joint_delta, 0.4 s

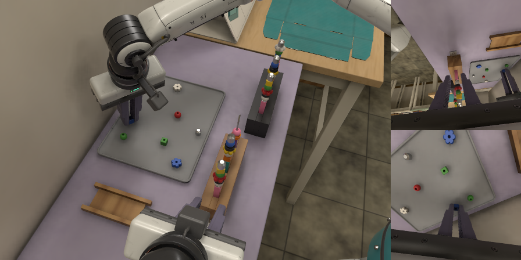R joints 100 32 -117 73 -91 69 -95, 610 -276 26, 19 -18 -97, 67 74 0, 12. L joints 108 29 -117 112 -56 27 145, 384 -72 111, -5 -70 -71, 100 -7 -1, 28. Torso joints 306. Base. Camera 355 151 605, 14 -59 -79, -96 -27 3

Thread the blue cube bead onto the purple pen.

R583588514671500543480488 B500500500
